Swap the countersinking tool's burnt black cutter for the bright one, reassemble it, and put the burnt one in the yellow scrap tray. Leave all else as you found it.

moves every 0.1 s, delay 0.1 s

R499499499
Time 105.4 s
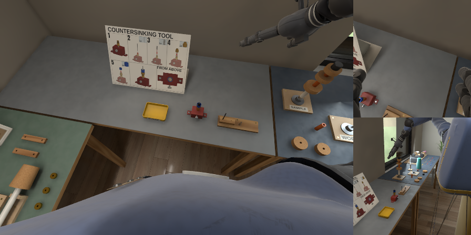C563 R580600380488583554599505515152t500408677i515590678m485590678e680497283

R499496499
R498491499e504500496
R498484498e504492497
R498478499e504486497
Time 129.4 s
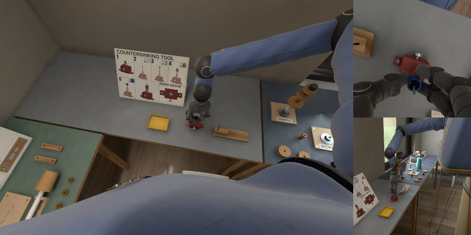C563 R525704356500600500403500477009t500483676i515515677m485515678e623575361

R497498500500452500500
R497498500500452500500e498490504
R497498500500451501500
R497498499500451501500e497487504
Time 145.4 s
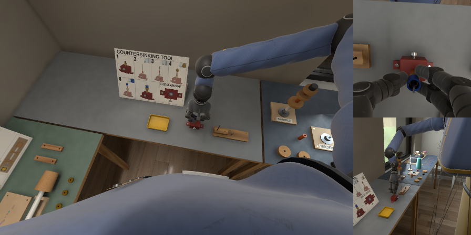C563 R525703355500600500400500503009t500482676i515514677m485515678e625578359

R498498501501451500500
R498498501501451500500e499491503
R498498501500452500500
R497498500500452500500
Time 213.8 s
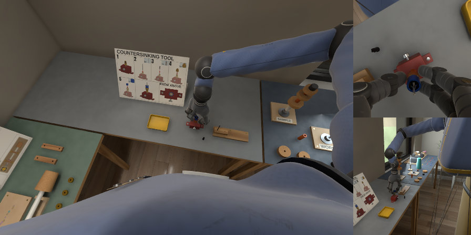C563 R525704355500600500415500552019t500479676i515520678m485521678e625581358

R500498500500452500500e499490503
R499498500500452500500t500499500
R499498500500452500500
R499499500500452500500e498491503
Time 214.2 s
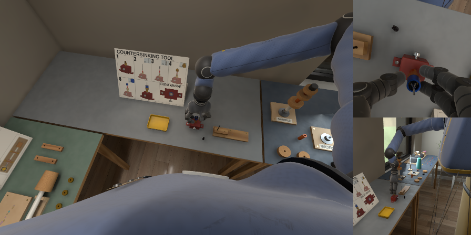C563 R525704355500600500401500484022t500477676i515522678m485522678e624577360

R499499500500452500500
R498499500500452500500
R498498500500452500500e497490504
R498498500500451500500
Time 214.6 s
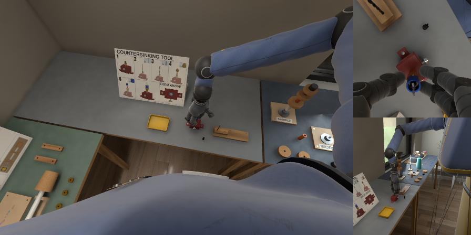C563 R525704356500600500436500423022t500477676i515522678m485522678e622573362

R498499500500450500500
R498499499500450500500e497490504
R498499499500450500500
R498498499501450500500
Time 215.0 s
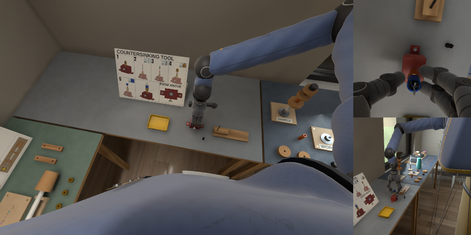C563 R524704356500600500504500400022t500477676i515522678m485522678e620569364

R499498499501450500500e495489504
R498498498500449500500
R498499498500449499500
R498499498500450500500e494489504
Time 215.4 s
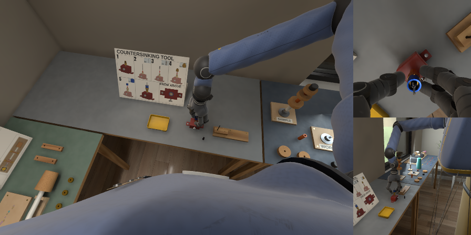C563 R524704356500600500571500430022t500477676i515522678m485522678e617564367

R498499498500450500500
R499498498500450500500
R499498497500450500500
R500499497500450500500e495487504
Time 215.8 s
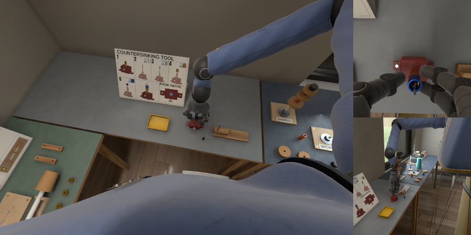C563 R524704355500600500600500496022t500477676i515522678m485522678e614560369

R500499498500449500500
R500498499500449499500
R500498499500450499500
R500499498500450500500e493488503
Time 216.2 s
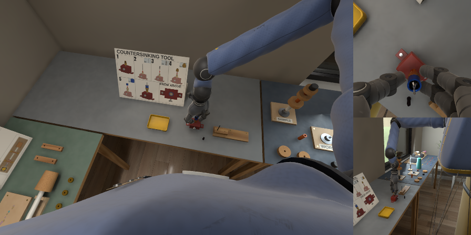C563 R524704355500600501576499565022t500477676i515522678m485522678e610554371

R500499498499454500500t500504500i500496500m500495500
R500498499500467500500
R500498499500482500500t500504500i500496500m500495500
R499499498500493500500t500504500i500496500m500495500
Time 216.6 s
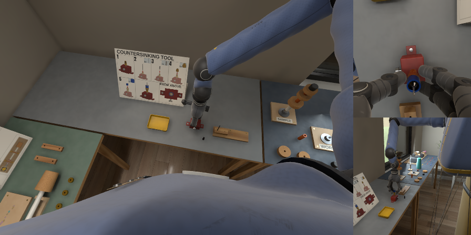C563 R525704355500600501528499596016t500480676i515519678m485518678e608551372

Rt500499500i500496500m500495500
R499499499i500496500m500499500
R499499499500500500500t500501499i500501500m500499499
Rt500506498i500498499m500496498
R499499498500501500500t500509498i500496498m500494498
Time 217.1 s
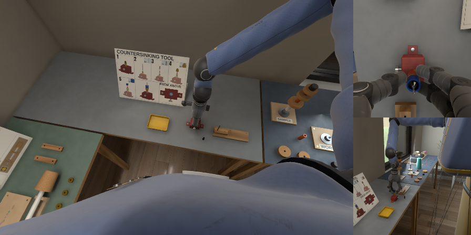C563 R524704354500600500525500597013t500480676i515516678m485516678e607551372

R499499499500506500500t500506498m500495498
R499499499500515500500t500506498m500494498
R498499499500530500500
R498499500500544500500e510509496
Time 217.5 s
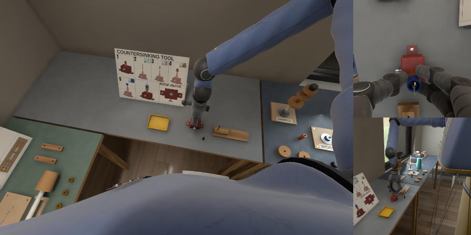C563 R524704354500600500540500592010t500482676i515515677m485516678e609553371

R498499500500550500500t500507498i500495499m500493498
R498499500500550500500t500508497i500494498m500492497
R498499500500550500500t500509497m500491497
R499499500501551500500t500508497e509513494
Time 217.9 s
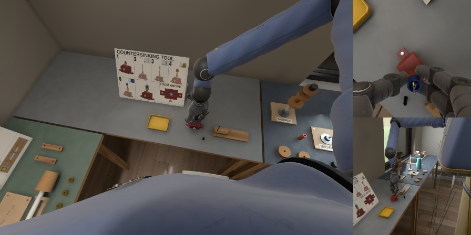C563 R524704355500600500590500543010t500483676i515515677m485516678e613558369

R499499500501551500500
R499499500500550500500
R499499500500550500500e508512494
R499499500500550500500
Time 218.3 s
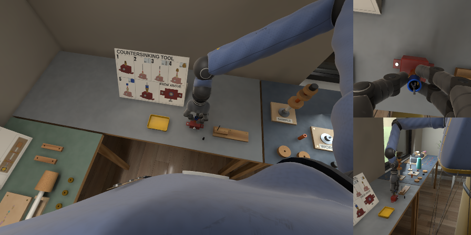C563 R524704355500600500595500470010t500483676i515515677m485515678e616563367

R499499500500550500500e508511494
R500499499500551500500
R500499499500551500500e508509494
R500499499500550500500
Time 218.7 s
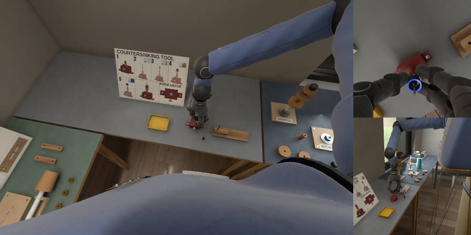C563 R524704356500600500549500413009t500483676i515514677m485515678e619567365

R500499499500550499500
R500499499500550499500
R500499499501550500500e507509494
R500499498501550500500
